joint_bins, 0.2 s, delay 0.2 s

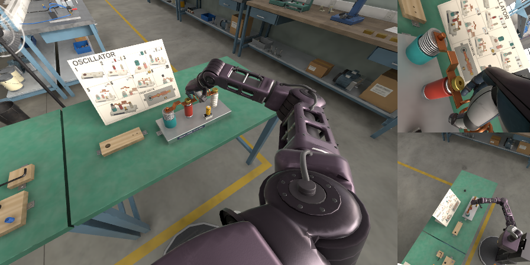R joints 61 62 -60 96 61 -58 1, 565 -308 977, 13 -25 -96, 89 46 0, 22, tips 13 15 105, 13 63 105, 6 36 62, -8 34 56, -18 33 50. Torso joints 691. Base. Head -32 52. Camera 114 -43 1405, 52 -33 -79, -53 -85 0

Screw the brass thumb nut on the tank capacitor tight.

129 125 128 124 128 128 126 68 128 128 128 128 128 128 128 128 128 128 128 128 128 128 128 128 128 128 128 128 128
